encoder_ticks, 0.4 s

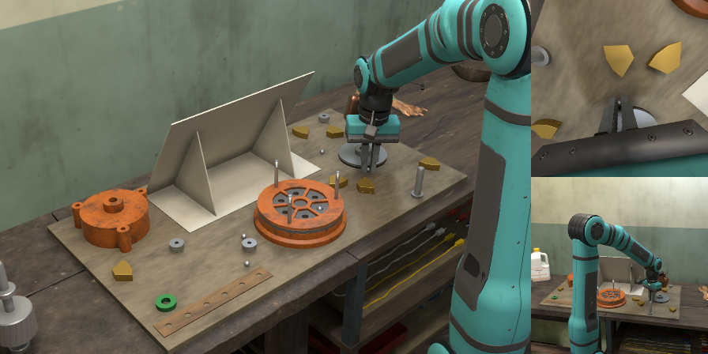R joints 27 0 125 0 55 13, 531 -238 28, 0 0 -100, 64 77 0, 8. Camera -311 791 841, 64 -55 -54, -65 -76 0
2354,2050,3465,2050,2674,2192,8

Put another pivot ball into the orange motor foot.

2294,1992,3461,2044,2739,2359,0
